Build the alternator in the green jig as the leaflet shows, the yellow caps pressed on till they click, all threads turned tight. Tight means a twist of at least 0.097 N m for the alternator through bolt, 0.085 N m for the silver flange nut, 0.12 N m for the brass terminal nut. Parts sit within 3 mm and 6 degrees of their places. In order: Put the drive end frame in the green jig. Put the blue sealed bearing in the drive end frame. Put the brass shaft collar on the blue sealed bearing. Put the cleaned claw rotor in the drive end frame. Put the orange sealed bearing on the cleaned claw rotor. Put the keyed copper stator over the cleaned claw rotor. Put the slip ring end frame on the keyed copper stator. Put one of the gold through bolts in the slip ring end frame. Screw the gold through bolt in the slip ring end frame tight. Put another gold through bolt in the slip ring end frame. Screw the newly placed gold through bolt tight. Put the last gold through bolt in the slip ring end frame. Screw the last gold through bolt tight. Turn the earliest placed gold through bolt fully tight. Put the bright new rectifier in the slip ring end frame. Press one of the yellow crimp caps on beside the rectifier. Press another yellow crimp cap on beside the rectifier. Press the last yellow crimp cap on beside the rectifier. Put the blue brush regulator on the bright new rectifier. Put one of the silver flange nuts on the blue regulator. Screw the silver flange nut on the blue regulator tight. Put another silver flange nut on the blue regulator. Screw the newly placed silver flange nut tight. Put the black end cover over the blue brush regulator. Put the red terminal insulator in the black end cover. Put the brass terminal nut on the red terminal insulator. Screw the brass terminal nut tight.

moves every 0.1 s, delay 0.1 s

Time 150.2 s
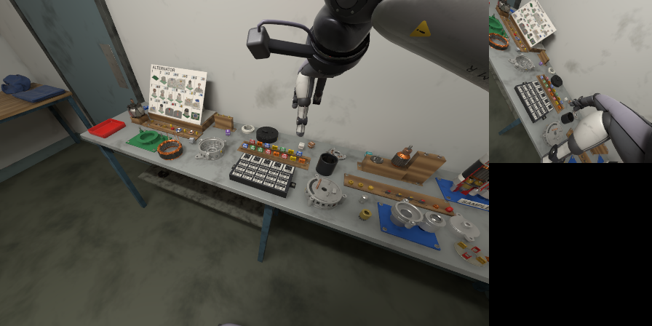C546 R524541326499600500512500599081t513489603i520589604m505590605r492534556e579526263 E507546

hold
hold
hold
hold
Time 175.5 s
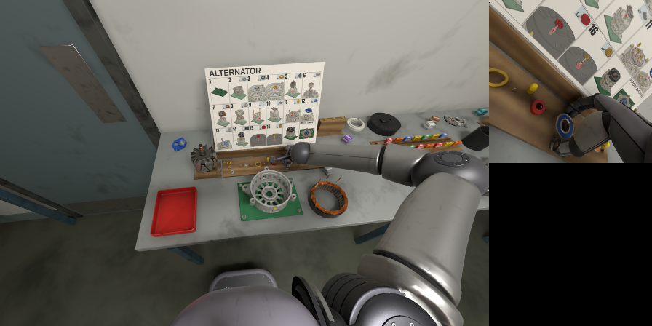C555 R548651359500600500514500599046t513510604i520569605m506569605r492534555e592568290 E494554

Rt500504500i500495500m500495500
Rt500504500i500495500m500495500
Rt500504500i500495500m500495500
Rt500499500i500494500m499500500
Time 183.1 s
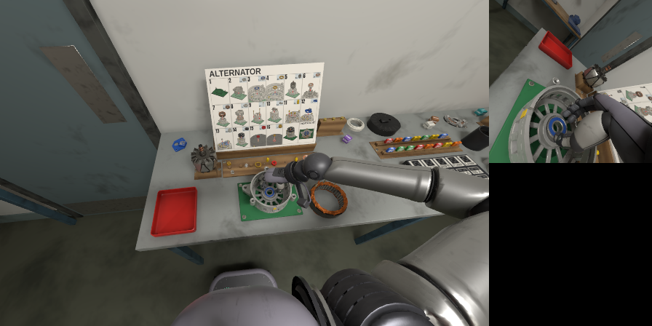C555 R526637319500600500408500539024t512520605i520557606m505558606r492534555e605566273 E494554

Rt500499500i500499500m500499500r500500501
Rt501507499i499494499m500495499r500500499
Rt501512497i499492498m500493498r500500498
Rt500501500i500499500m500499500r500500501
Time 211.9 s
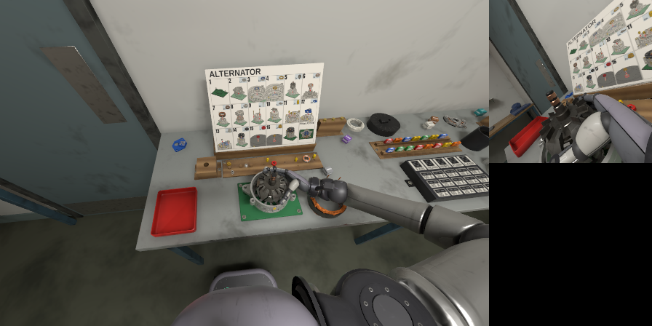C555 R526629318408517464463498593081t513480598i518599598m503600599r491605592e610582263 E494554

R500462500r496500500
R499444499r499499501
R499438499i500501500r502496503
R498440499r503495503
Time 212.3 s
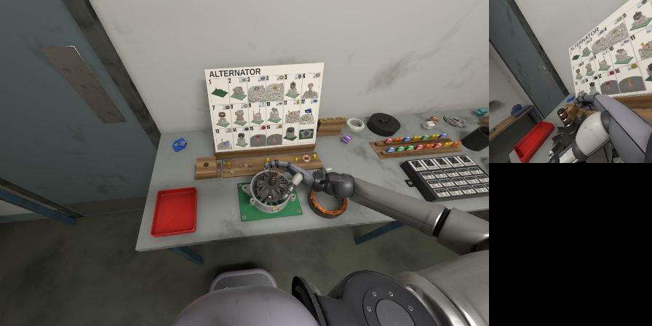C555 R527617318408517464463499593081t513480598i518597599m503600599r487605593e611580258 E494554

R499452500r502495503
R499469500
hold
hold
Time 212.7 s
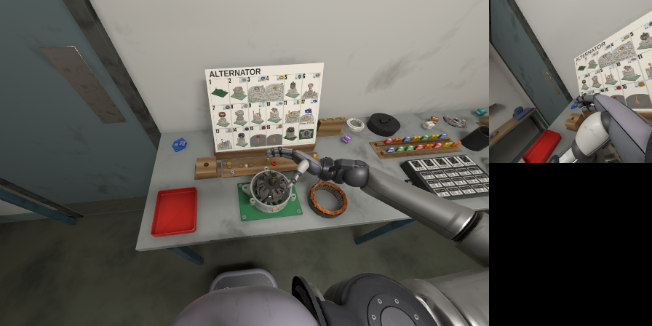C555 R527603318408517464463499593081t513480598i518599599m503600599r489600596e613577252 E494554

hold
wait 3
R499501500
hold
hold
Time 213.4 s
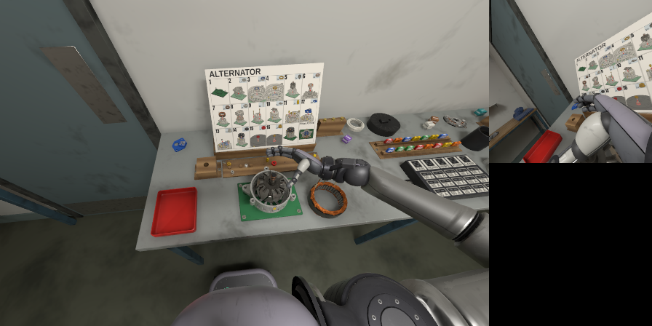C555 R527602318408517464463499593081t513480598i518599599m503600599r489600596e613577252 E494554

hold
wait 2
Rt500503502i501497502m500497502r500486503
Rt503506504i502493504m501494504r500455498
Rt502508505i502491505m502491505r501439476
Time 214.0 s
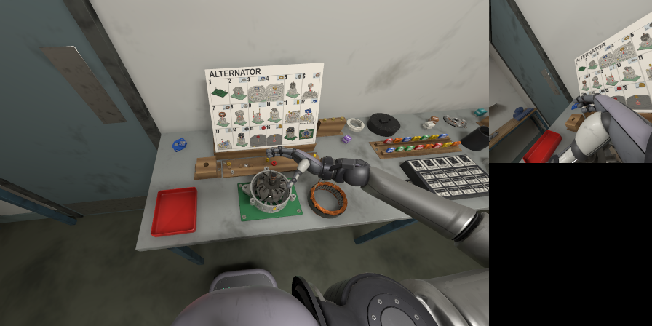C555 R527603318408517464463499593081t513481599i518598600m503599600r489592599e613577252 E494554

R499499500t500508504m502492504r502450461
Rt498505502r502476462
hold
hold
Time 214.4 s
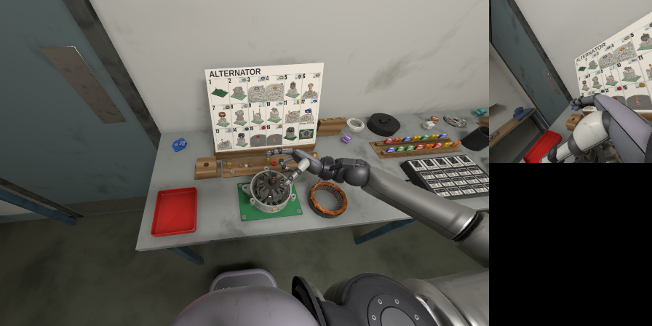C555 R527602318408517464463499593081t513489603i520590604m505590605r491534561e613577252 E494554

R509507511506495493500t500503501i500496501m500497500r500500497
R519515522513491486500t500511501i500485501m500488500
R528523533519487479500t500512501i500485501m500487500
R531526537522486476500t500513500i500487500m500487500
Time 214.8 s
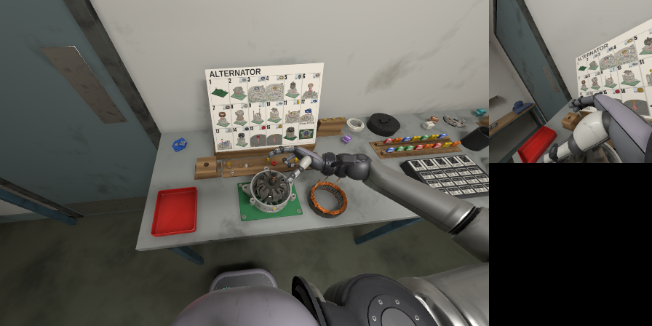C555 R530605322412527461458495590074t513495605i520580605m505583605r491534556e612577254 E494554

R533527538523485475500t500511500i500495500m500489500
R533527538524485475500t500506500i500495500m500495500
R533527537524485475500i500499500
R532528537524485475500t500515499i500492500m500495500r500500499
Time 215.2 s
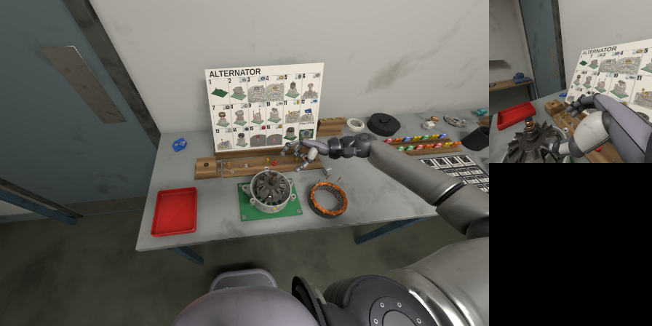C555 R542615334431559459441486579051t513507604i520571605m505571605r491534556e609577265 E494554

R532528536524485475500t500502500i500499500m500498500
R532528536524485475500t501517498i500491499m500491499r500500499
R532528535524485474500t500495500i500502500m500501500r500500501e485503526
R532528535523485474500r500500501e485505523
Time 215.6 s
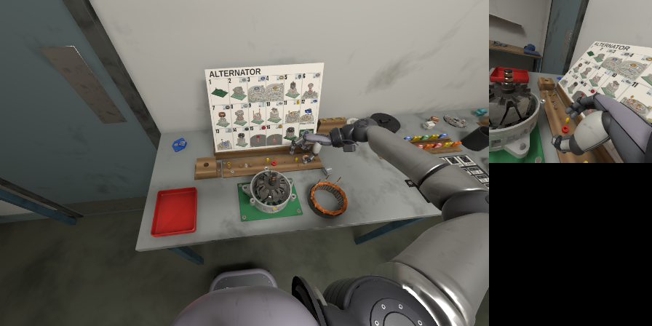C555 R553626346457585469425485564035t513518604i520565605m505566605r491534555e605577275 E494554

R532529535523485474500e485505522
R531530534523485475500
R528530530521487478500
R523528524517489482500
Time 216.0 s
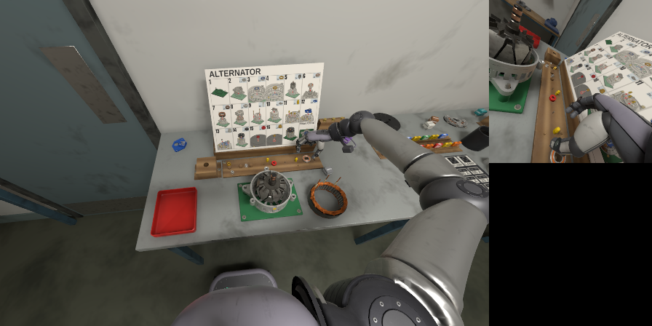C555 R565636358487598488412494547046t513510604i520569605m505569605r491534556e600578282 E494554

R515520515511493488500
hold
hold
hold
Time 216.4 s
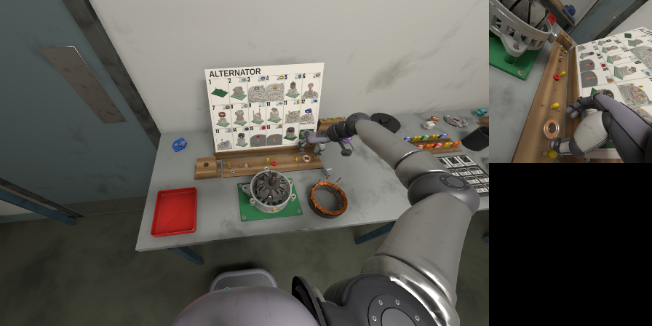C555 R570642364500600500408500539047t513510604i520569605m505569605r491534556e597580286 E494554

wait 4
R499498499
hold
hold
hold
R498510498
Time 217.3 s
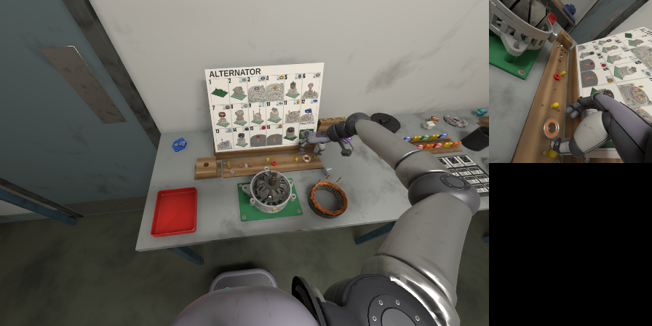C555 R570642364500600500408500540047t513510604i520569605m505569605r491534556e597579286 E494554

R497521498501500501500
R497527498
R498524499
R499516499
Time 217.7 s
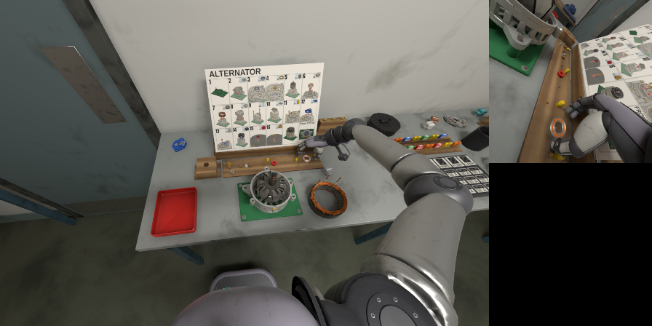C555 R569648364500600501408499540047t513510604i520569605m505569605r491534556e596581286 E494554

hold
hold
Rt500505500i500496500m500496500
Rt500506500i500495500m500495500
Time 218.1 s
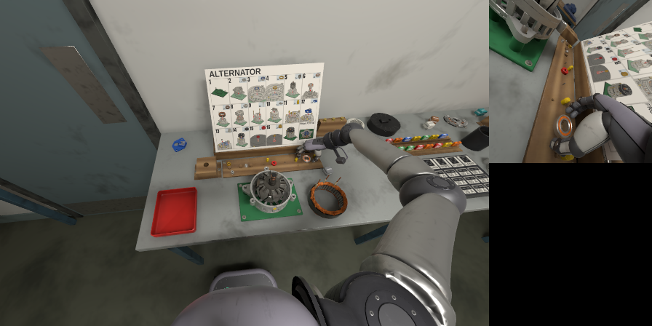C555 R570651363499600501408499540047t513510604i520569605m505569605r491534556e595583287 E494554

hold
Rt500504500i500495500m500495500
Rt500504500i500495500m500495500
Ri500495500m500495500
